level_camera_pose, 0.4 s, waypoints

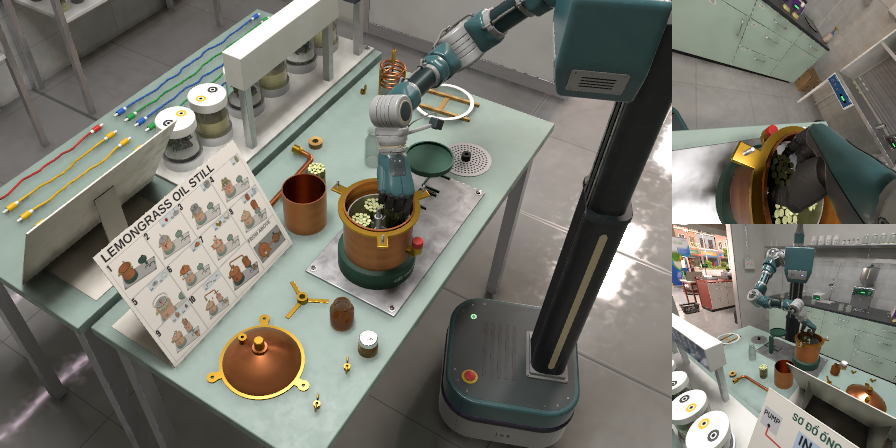R 124 1079 1063, -9 99 4, 20 6 -98, 25, tips 14 19 124, 15 73 125, 6 45 63, -10 43 56, -22 42 51. Base. Camera 1250, -1 73 69, 100 1 0
R531770516491599504520506402025t500500500i500500500m500500500r500500500l500500500 B500500500

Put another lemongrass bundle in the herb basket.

R531775516491599504520506402011t501515497i503484497
